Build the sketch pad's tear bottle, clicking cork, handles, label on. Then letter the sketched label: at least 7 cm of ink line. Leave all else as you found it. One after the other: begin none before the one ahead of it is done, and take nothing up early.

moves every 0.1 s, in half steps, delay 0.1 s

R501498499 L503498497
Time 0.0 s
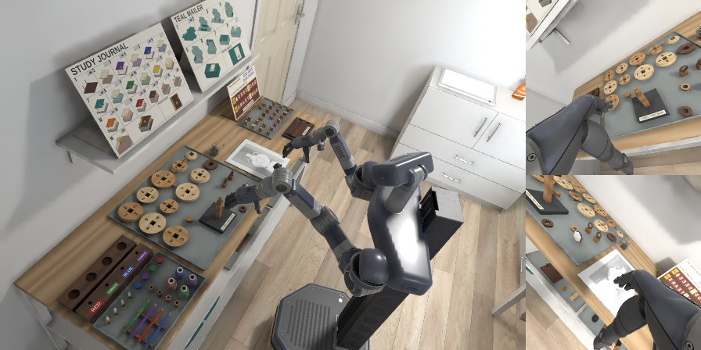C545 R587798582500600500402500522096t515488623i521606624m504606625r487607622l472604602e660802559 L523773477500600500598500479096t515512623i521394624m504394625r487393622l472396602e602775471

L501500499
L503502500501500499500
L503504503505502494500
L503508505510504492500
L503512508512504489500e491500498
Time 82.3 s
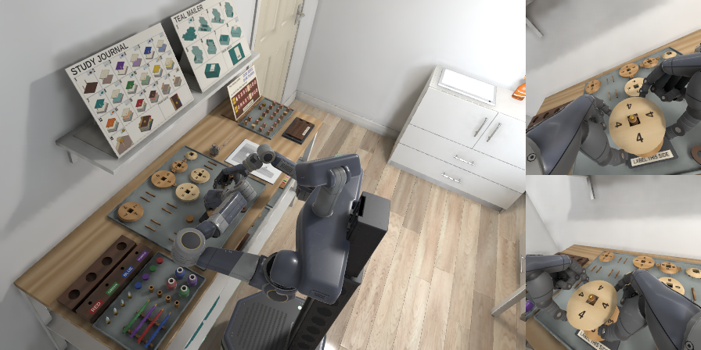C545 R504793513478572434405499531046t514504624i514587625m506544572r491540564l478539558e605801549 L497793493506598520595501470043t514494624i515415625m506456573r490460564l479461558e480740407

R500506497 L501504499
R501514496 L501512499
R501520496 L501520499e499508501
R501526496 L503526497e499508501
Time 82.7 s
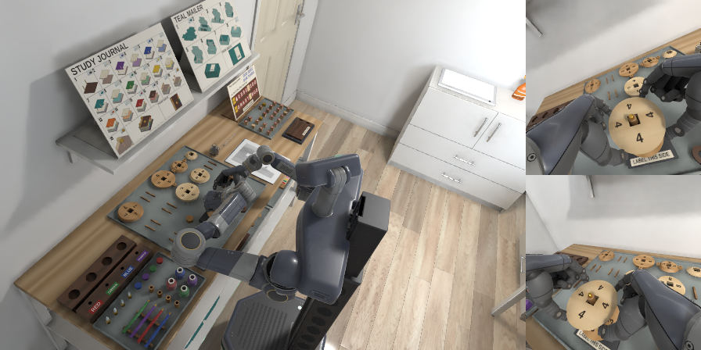C545 R504795513478572434405499531046t514504624i514587625m506544572r491540564l478539558e605802548 L497795493506598520596501470043t514494624i515415625m506456573r490460564l479461558e480741407

R500538497 L503538497e497516503
R501548499 L501548499e497524506
R503552497 L501552499e497526506
R501548496501500499500i501500500 L501548499i500501500
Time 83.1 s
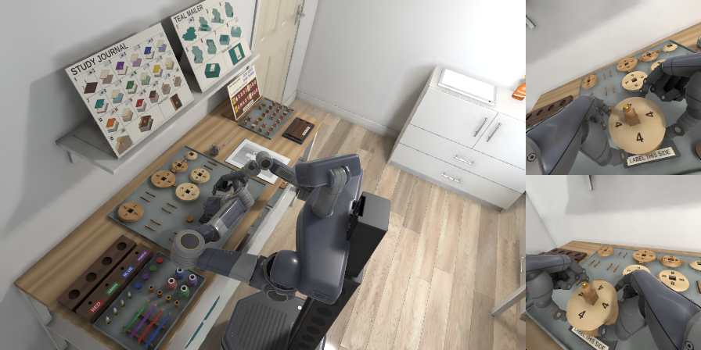C545 R504805513478572434405499531046t514504624i514587625m506544572r491540564l478539558e608807543 L497804493506598520595501470043t514494624i515415625m506456573r490460564l479461558e480744407

R500536497 L501536499
R501522496e507504490 L501522499
R503510497500500500500 L501510499
hold
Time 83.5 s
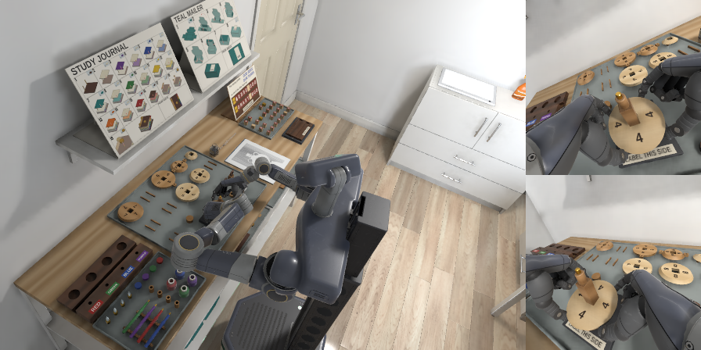C545 R504812513479573435405500531046t514504624i514588625m506544572r491540564l478539558e610810538 L497811493506598520595501470043t514494624i515414625m506456573r490460564l479461558e479749408

R500500497
hold
Lt501499500
Rt501500500 Li500501500
Rt500499500i500501500 Lt500501500i500499500
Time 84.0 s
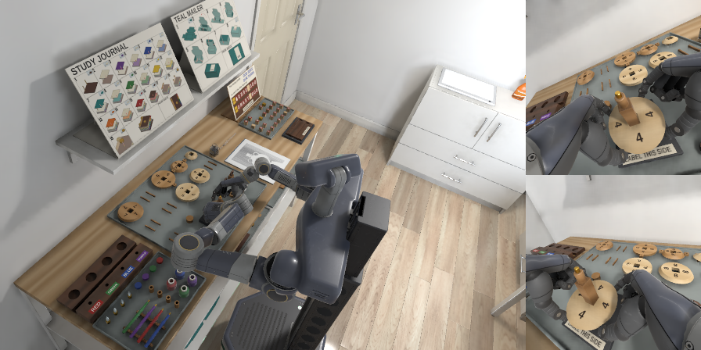C545 R503812513479572434405500531046t514504624i515588625m506544572r491540564l478539558e610810538 L497812493506598520596501470043t514494624i514414625m506456573r490460564l479461558e479749408

Rt500498500i500503500 Lt500503500i500498500
Rt500496500i500504500 Lt500504500i500496500
Rt500495500i500504500 Lt500505500i500495500
Rt500497500i500504500 Lt501504500i501493500m500500501r500500501l500500501
Rt501500500m500500501r500500501l500500501 Li501496500
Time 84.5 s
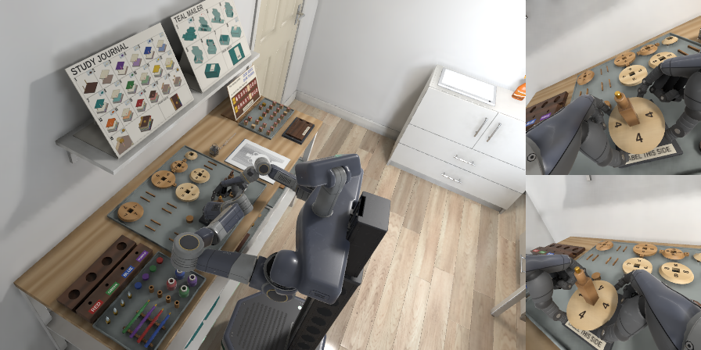C545 R503812513479572434405500531052t514501624i514592625m506544572r491540564l478539558e610810538 L497812493506598520595501470049t514498624i514411625m506456573r490460564l479461558e479749408

Rt501501500m500500502 Lt501501500m500500501r500500501l500500501
Ri501500500 Lm500500501r500500501
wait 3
Rr500500501
L501500496
hold
L500498497
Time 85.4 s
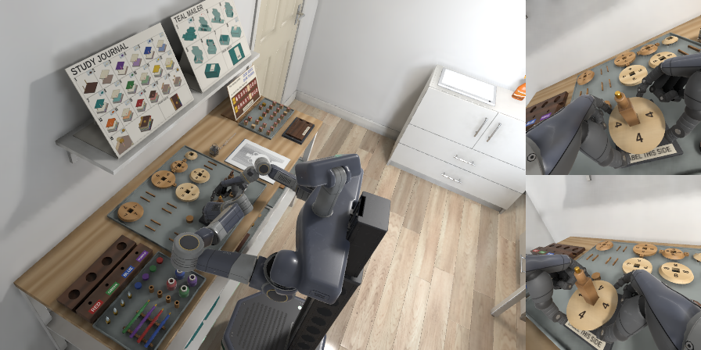C545 R503812513479572434405500531053t515500624i515594625m506544574r491540566l478539559e610810537 L497812493506598520595501470053t515500624i515407625m506456574r490460566l479461559e479749408

L500498497
hold
R503496497t500497500i500503500 L501496499t500503500i500497500
R503482497t500496500 L501482499i500496500
R501462499 L501462499t500503500
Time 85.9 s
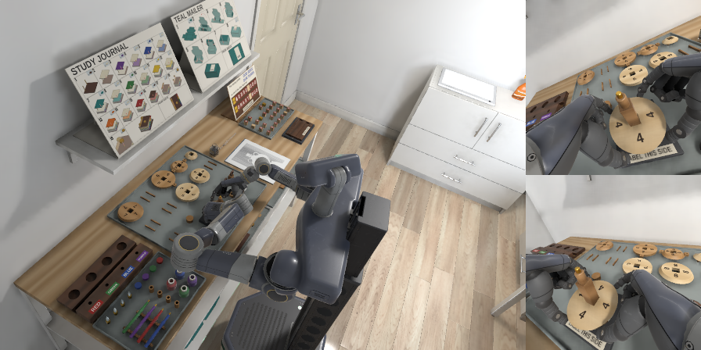C545 R504811513479572434405500531055t515499624i515595625m506544574r491540566l478539559e610810538 L497811493506598520595501470055t515501624i515405625m506456574r490460566l479461559e479749408

R501436499 L503436497e501468490
R500414497 L500418497e505454491
R497408500 L497410500e507454493
R489414506 L489414506503500500500e507464493
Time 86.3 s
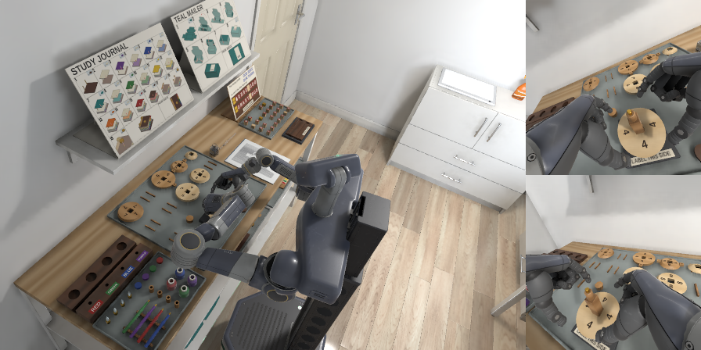C545 R503796513479573435405500531059t515496624i515597625m506544574r491540566l478539559e606804546 L496796493505598520596501470059t515503624i515403625m506456574r490460566l479461559e480742407

R464440522504502498500 L464442522510498498500e502484489
R440470540507506498500 L440472537514496496500e497506489
R425488551508506497500 L425492548518494495500e494524495
R420496557508506497500 L419498554521492497500e493532499
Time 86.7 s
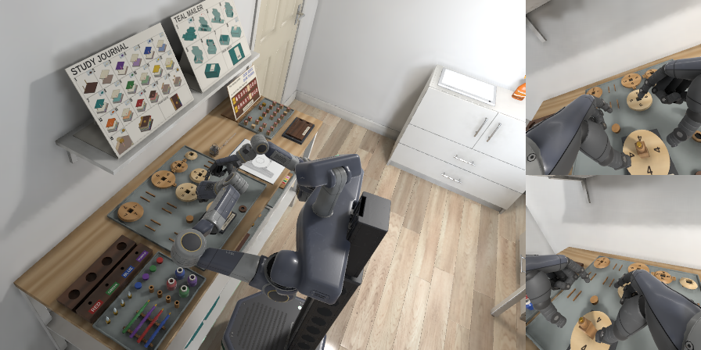C545 R494786520478575438406500533059t515496624i515597625m506544574r491540566l478539559e596792557 L487786500507596528596501472059t515503624i515403625m506456574r490460566l479461559e480738405

R420498557510508498500 L419500554521492497500e495534506
R421498555511508499500 L421500552521494497500e496534510
R421498555510508498500 L421502552521494497500e498534514
R420500557510508498500 L421504552521494497500e501530523
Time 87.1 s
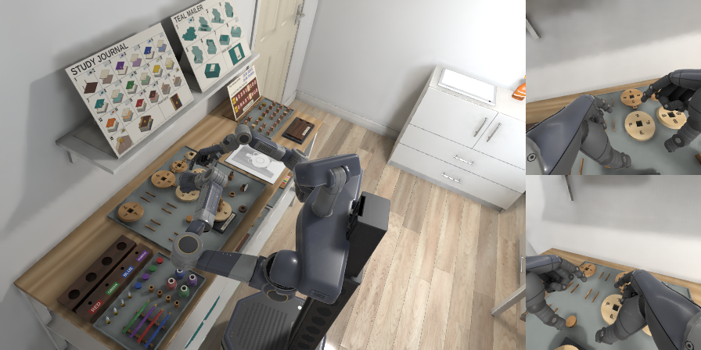C545 R476786533478580444407500537059t515496624i515597625m506544574r491540566l478539559e583783562 L469786512508590542597502478059t515503624i515403625m506456574r490460566l479461559e479745406

R422510554510508498500 L424512552521494497500e503536527
R428520551510508498500 L426524549521492497500e505540534
R433536548510506498500 L433538545520494499500e506540532
R439550544510506498500 L439550542517494499500
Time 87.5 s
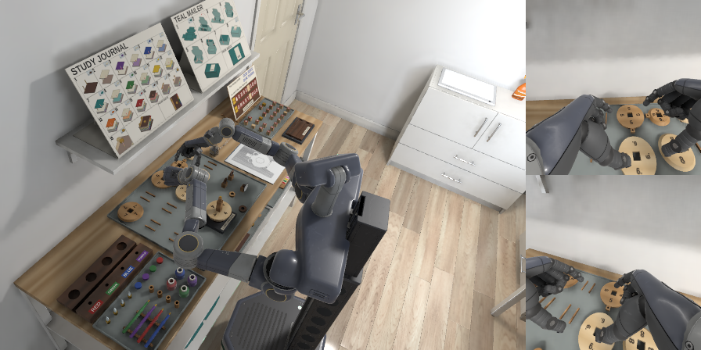C545 R459789546477584451409500542059t515496624i515597625m506544574r491540566l478539559e569776562 L452789524508583555598502483059t515503624i515403625m506456574r490460566l479461559e480752412

R443562540508506497500 L443562540515494498500
R447572538507506498500e456508480 L448572537515496498500
R451574537508506500500e458510478 L451574534514496499500
R455568532e458510475 L456568531513496501500
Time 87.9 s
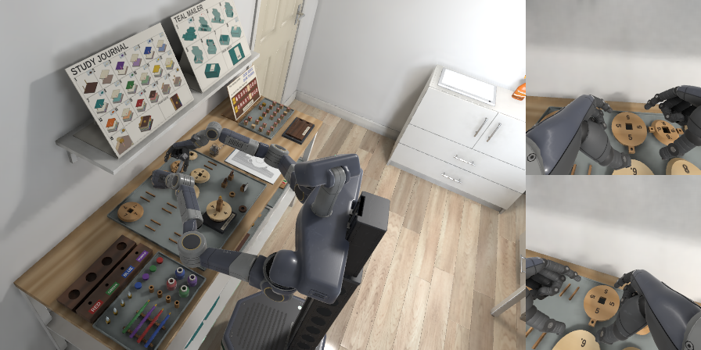C545 R446803555477587456411500545059t515496624i515597625m506544574r491540566l478539559e559777559 L439803534508576564599501486059t515503624i515403625m506456574r490460566l479461559e483762420

R467554522506504500500 L470552521510496501500
R481536515 L482534514507496498500
R493516505 L492516506
R500502500
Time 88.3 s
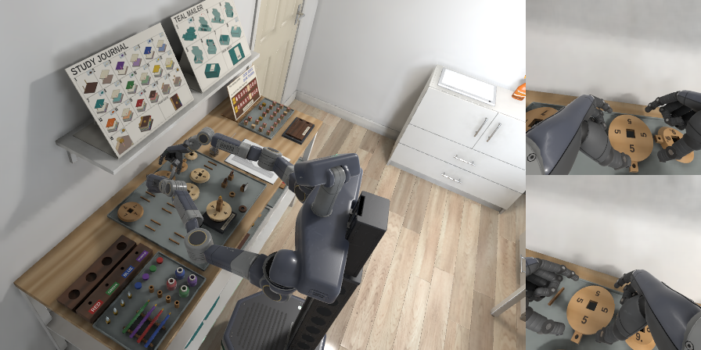C545 R439813560477588459412499547059t515496624i515597625m506544574r491540566l478539559e552779555 L432813539507572569599501489059t515503624i515403625m506456574r490460566l479461559e488769428

hold
R503498497501500499500
hold
hold
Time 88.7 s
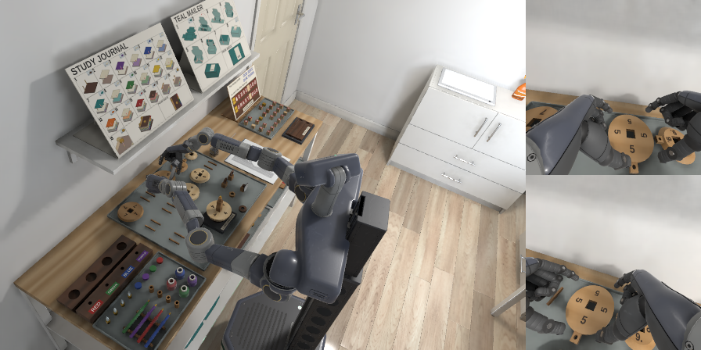C545 R439813560477588459412499547059t515496624i515597625m506544574r491540566l478539559e551779555 L432813539507572569599501489059t515503624i515403625m506456574r490460566l479461559e489770429

hold
hold
L505496497
hold
R503496497
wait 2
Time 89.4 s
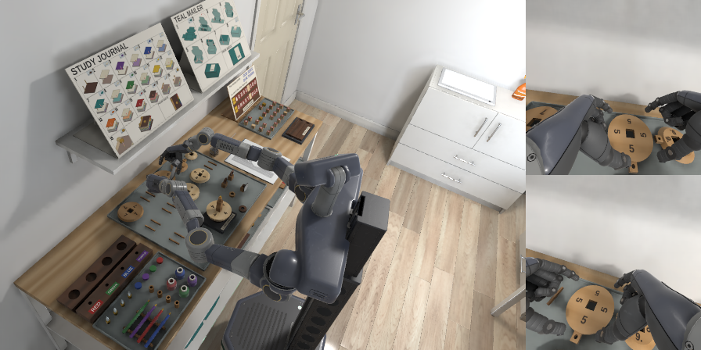C545 R439813560477588459412499547059t515496624i515597625m506544574r491540566l478539559e551779555 L432813539507572569599501489059t515503624i515403625m506456574r490460566l479461559e488770429

hold
R500512497 L503512497
R500526494 L500526497
R501534496 L500536497501502501500
R501534496500500503500 L501536499
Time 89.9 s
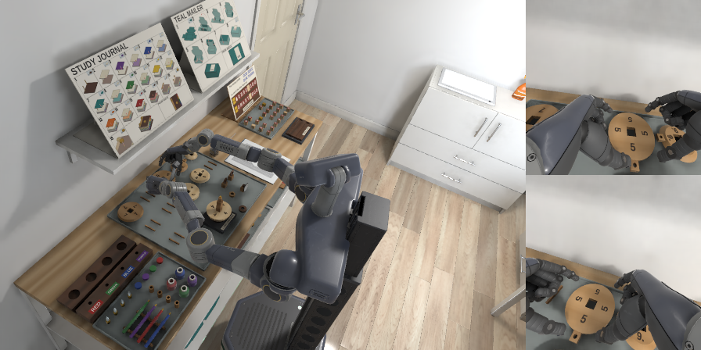C545 R439816560477588459412499547059t515496624i515597625m506544574r491540566l478539559e551780554 L432816539507572569599501489059t515503624i515403625m506456574r490460566l479461559e489771430

R501528496 L504528498
R503518497 L504518496
R501508499 L503508494
hold
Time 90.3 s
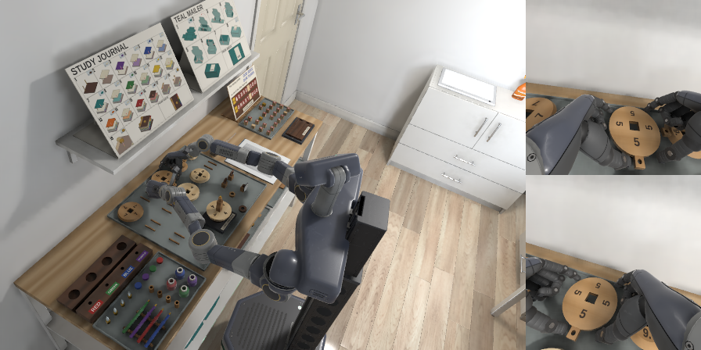C545 R439823560476588459412498547059t515496624i515597625m506544574r491540566l478539559e552784553 L432823539507572569599502488059t515503624i515403625m506456574r490460566l479461559e491775431

hold
hold
Rt500505500i500493500 Lt500494500i500506500
hold
Rt500505500i500493500 Li500506500
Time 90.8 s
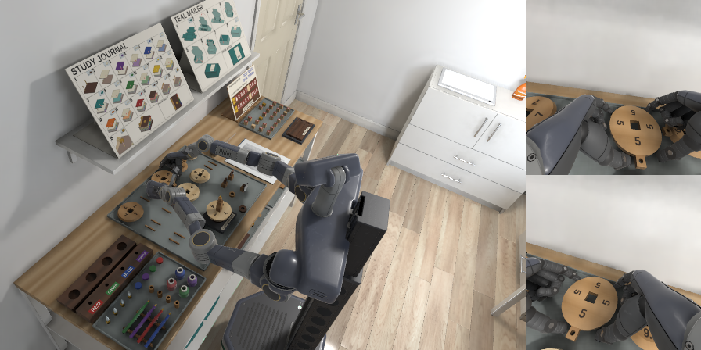C545 R439823560476588459412498547055t515499624i515593625m506544574r491540566l478539559e551784552 L432823539507572569599502488054t515501624i515406625m506456574r490460566l479461559e491775431

Rt500505500i500496500 Lt500495500i500505500
Rt500505500 Lt500495501i500506501m500500499r500500499
Ri500494501m500500499r499500499 Lm500500497r500500498l500499498
Ri500494501m500500497r499500497l501501498 Lt501495500i500506500r500500497
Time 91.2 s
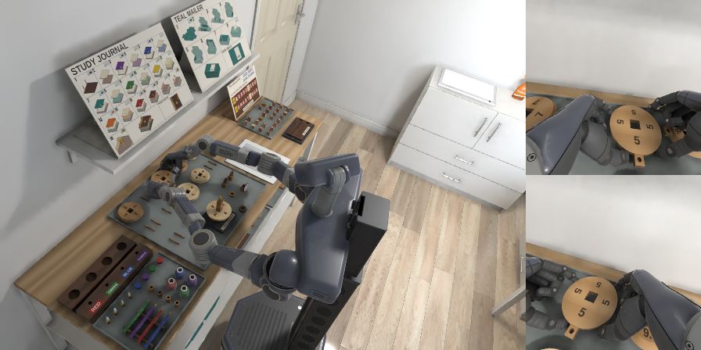C545 R439823560476588459412498547048t515504624i515589625m506544574r491540566l478539559e551784552 L432823539507572569599502488047t514496625i515411625m506456574r490460565l479461559e491775431

Rt501503500i500492500 Li500505500m500500497r500500497l501500497
Rt501504500m500500497r500500497l501500497 Lm500500497l501500498
Ri501495500m500500497r500500497l500500498 Lr500499498
R503498494t501503500r500501498 L504498498i501503500m500500498l500499499
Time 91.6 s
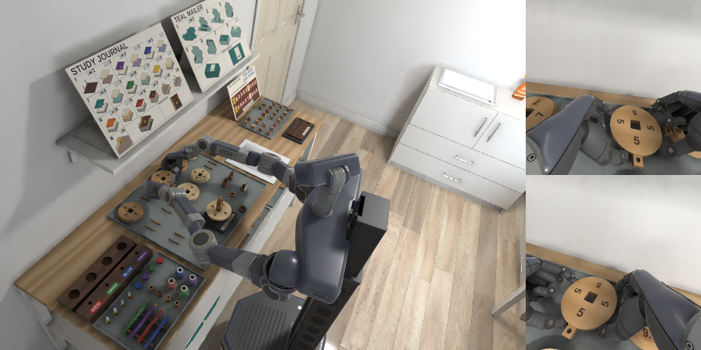C545 R439823560476588459412498547045t514505624i514586625m506544570r490540563l479539557e551784552 L432823539507572569599502488045t514495624i515413625m506456570r490460562l479461556e491775431

Rt501501500i501497500m500500499
Ri501497500 Lt502497500i501502500
Rt501500500i501498500m500500501r500500501 Lt502498500i500501500m500500501
R501498493m500500502l501500501 L506498500r499500501l500501501
R502488491 L507488498t502499500i500500501m500500502
R505472488m500500502r500500501 L511472497r500500502l500501502
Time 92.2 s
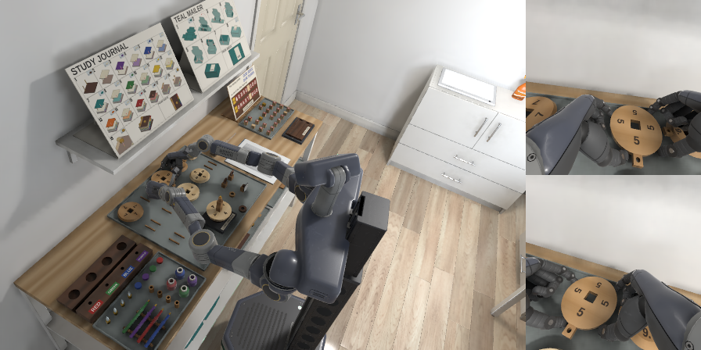C545 R439823560476588459412498547045t514505624i515587625m506544570r490541562l479540556e552784553 L432823539507572569599502488045t514495624i515413625m506456569r490459561l479460555e491775431

R517456481t501500501r500500501l500500501 L522456487i501501500m500500502e476476470
R538448467500498500500e535488524 L544446472501498499500t502497501i501504500m500500501
R557442454500496500500m500500501r500500501 L561442458t502496501i501505500m500500499r500500499l501500499
R568438445t501502500i501496501 L574438451500498500500t502495501
